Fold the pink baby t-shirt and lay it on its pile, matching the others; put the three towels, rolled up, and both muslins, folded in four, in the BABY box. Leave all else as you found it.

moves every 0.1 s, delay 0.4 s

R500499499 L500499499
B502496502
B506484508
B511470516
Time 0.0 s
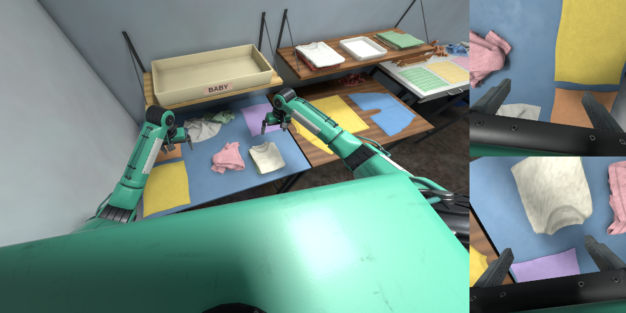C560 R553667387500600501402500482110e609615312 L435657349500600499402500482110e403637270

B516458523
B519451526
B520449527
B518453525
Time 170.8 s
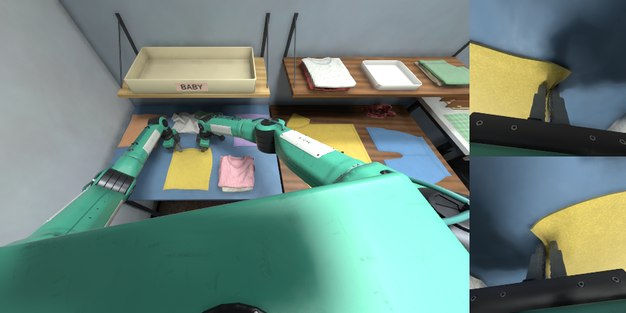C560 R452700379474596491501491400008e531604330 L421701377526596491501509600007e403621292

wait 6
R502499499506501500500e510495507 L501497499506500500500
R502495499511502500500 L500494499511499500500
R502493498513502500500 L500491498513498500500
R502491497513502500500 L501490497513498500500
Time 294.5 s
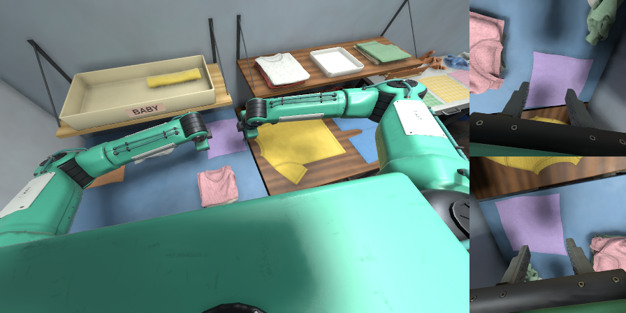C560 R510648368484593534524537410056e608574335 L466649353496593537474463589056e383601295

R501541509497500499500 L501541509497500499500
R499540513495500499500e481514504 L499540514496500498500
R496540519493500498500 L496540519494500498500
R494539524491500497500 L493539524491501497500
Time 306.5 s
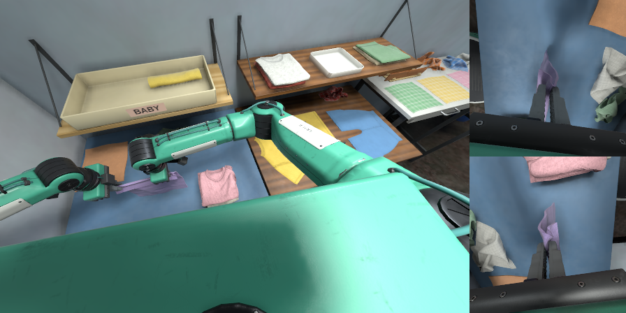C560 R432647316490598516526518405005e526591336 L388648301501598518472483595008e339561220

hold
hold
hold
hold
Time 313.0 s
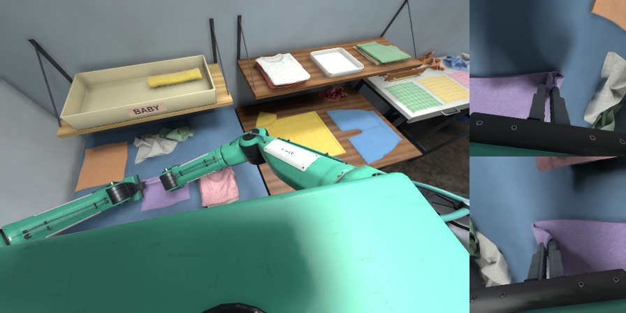C560 R426696336481586548522551417005e519608323 L383697322491586551476449582008e347592234

hold
R503498496498499502529 L502498496499500498526
R504497494495499502500 L503497493497500496500
R504496493491499500500 L503496492493501496500
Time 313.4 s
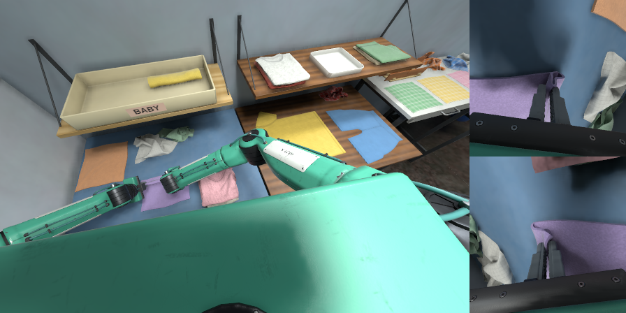C560 R426696336481585550522553418005e519608322 L383697322491585552476448582008e347593233

R503495492488499498500 L504496493489501496500
R502493496486500496500 L502494496486501496500
R501492500485500495500 L501491500485501496500
R500491502485499495500e495491504 L500489503485500495500e499490520
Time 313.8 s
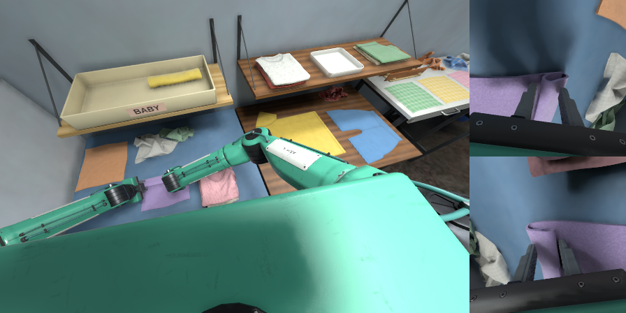C560 R427695334479587545522549416034e522608324 L384697320494587549474451583034e346592232

R500491504485499496500 L500491504485500495500
R498493506485499496500 L500494505485501496500
R499498507486499496500 L500498506485501496500
R498500508487500496500 L498499508486501496500
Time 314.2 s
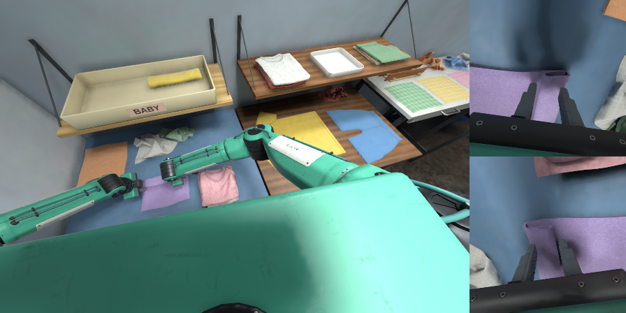C560 R428693333485596525525528407034e523606326 L384694319500595530473471592034e345587237

R497500510487500497500 L498500511487501496500
R497501512488499497500 L498501512487500496500
R498501511489499497500 L498502513488500497500
R499500505 L499501508493500499500
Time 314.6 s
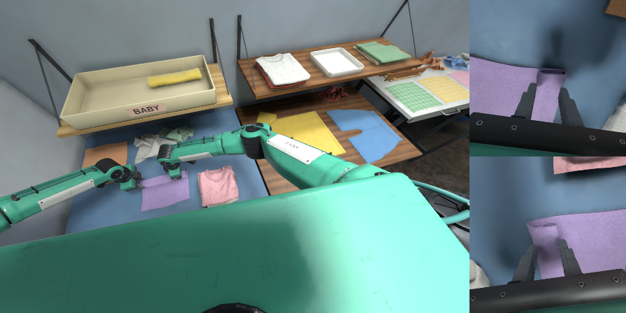C560 R427691337491600503527506404034e520604325 L383692322507599508472495596034e346586246

L500499502498500500500
L501498499500500500500
R502498499
R502499500500500500500 L501499499
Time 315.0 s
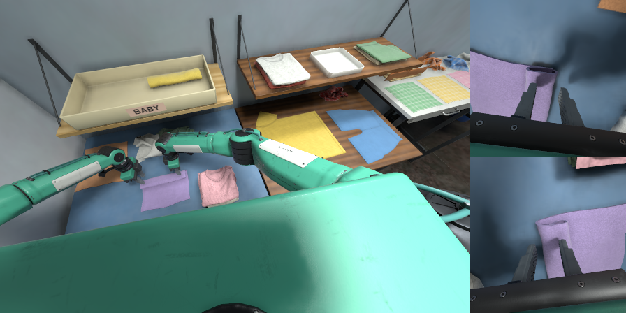C560 R425692341495599485528487405034e511604319 L382693327512599490473513595034e350589256

hold
R502499499 L501499500
R504498500500501500500 L503499502500501500500 B500500503
R507498502500502500500 L506498505 B500500506
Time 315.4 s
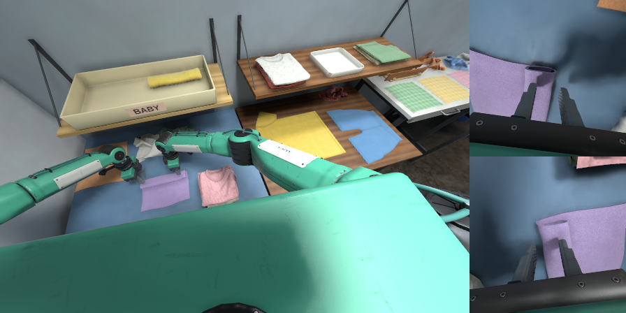C560 R425692341495599486528488405034e510604319 L382693327512599489473514595034e350590258

R509499504500502500500 L508498507500502500500 B500500509
R512499506500502500500 L510499509500503500500 B500500512
R514499507500503500500 L512499511500503501500 B500500514
R516499508500504500500 L514499513500503501500 B500500516
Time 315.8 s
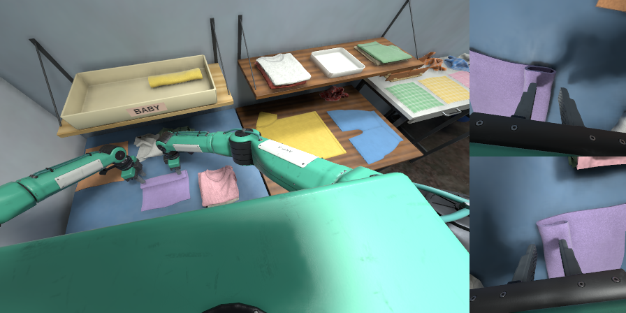C560 R426692342495599485527487405034e511604319 L382694328512599489474514596034e351590259

R517499508500504500500e514499508 L516499514500503500500 B500500518
R519499508500504500500e516498510 L517499515501504500500 B500500520
R520499509500504500500 L519498516501505500500 B500500522
R521498509500504500500 L519498516500505500500e513503521 B500500522
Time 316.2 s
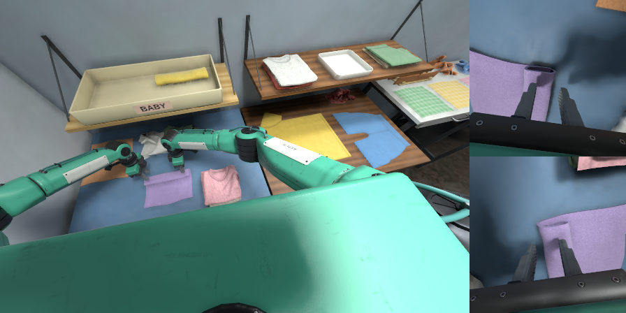C560 R431692345495599486523487404034e516604322 L387693333512599488478514597034e353592263

R522498509500504500500 L520498516500504500500 B500500523
R522499509500505500500 L520499516500504500500 B500500523
R521499507500505500500 L520499515500504500500 B500500522
R520499507500504500500 L519498514500504500500 B500500521
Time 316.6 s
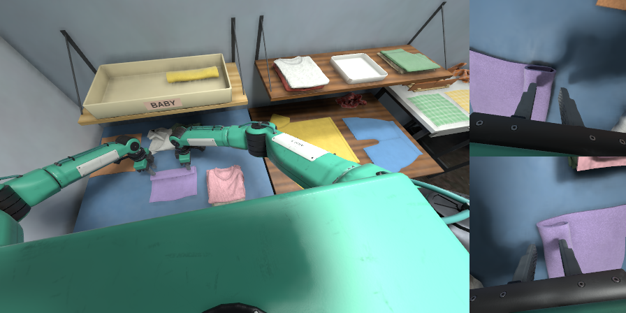C560 R439692349494599486517487402034e524604327 L394693340511599488484514598034e358594270

R519499507500503500500 L518498512501504501500 B500500519
R517499505500503500500 L516499511501504501500 B500500517
R516499504500503500500 L515499509500503500500 B501500516
R513499503500503500500 L513499508500502500500 B501500514
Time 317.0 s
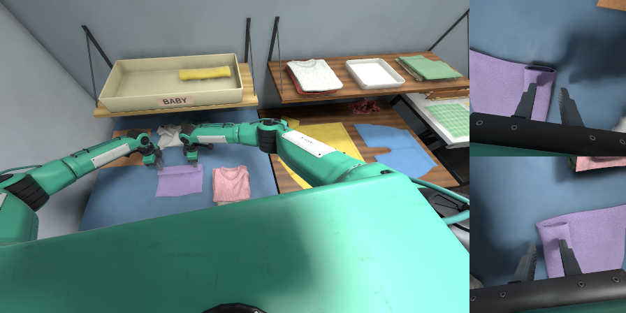C560 R447692353493599487510487401034e534605330 L402694347511599486490515598034e363596278

R510499503 L511499506500502500500 B500500510
R508499502500501500500 L508499504500502500500 B500500507
R506499500500501501500 L505498502 B500500505
hold
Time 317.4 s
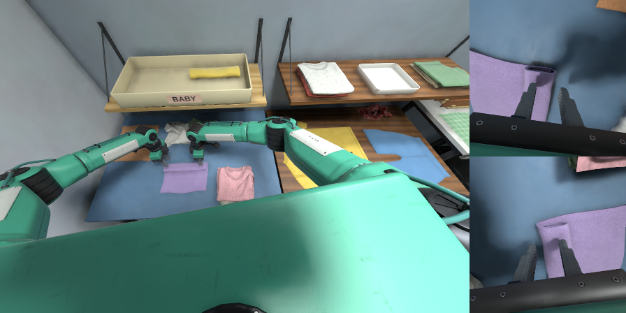C560 R454692356492599487506488401034e541605332 L409694352509599486496514599034e368598283

R501499499500500500500
hold
L501499499
hold
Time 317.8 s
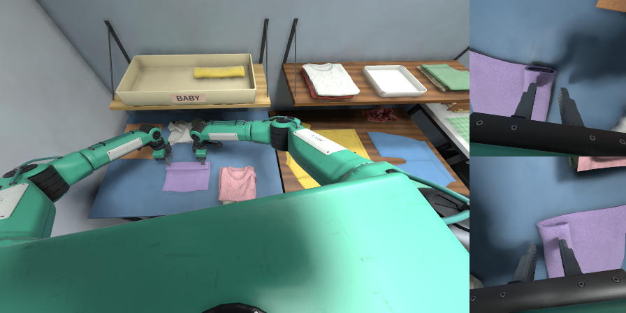C560 R457692356492599487504487401034e544605333 L411694353509599486498514599034e370598285

hold
R501504502493500500500 L504504500493500500500
R501509505486500500500 L506508501488501500500
R502511504488500500500 L505509501490501500500
R502510500494500500500 L502508500494500500500
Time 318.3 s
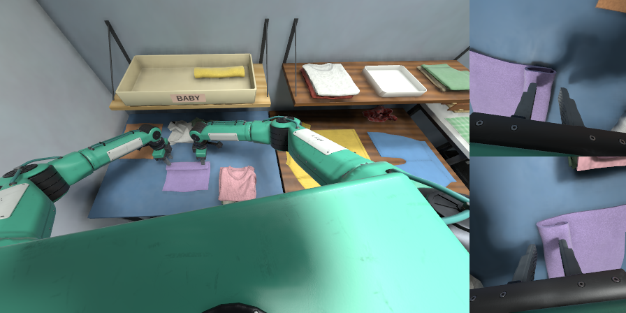C560 R457692356492599487504487401034e544605333 L411694353509599486498514599034e370598285

R501508497498500500500 L501508498497500500500
R501505498499500500500 L501506498
R501503499 L501504498
L501501499
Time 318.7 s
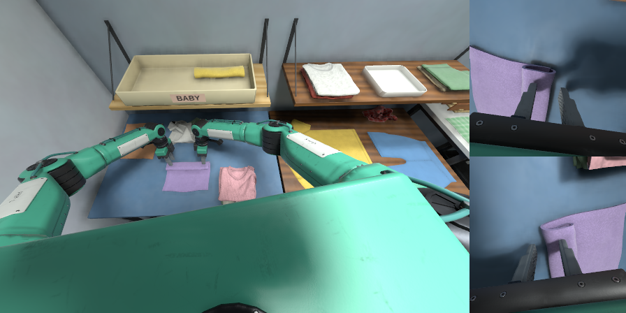C560 R457696358492596472504472404034e537607330 L413697354509596473499527596034e377601290

hold
hold
R502499498500500500497 L501499499500500500497
R501499498500500500496 L501499498499500500496
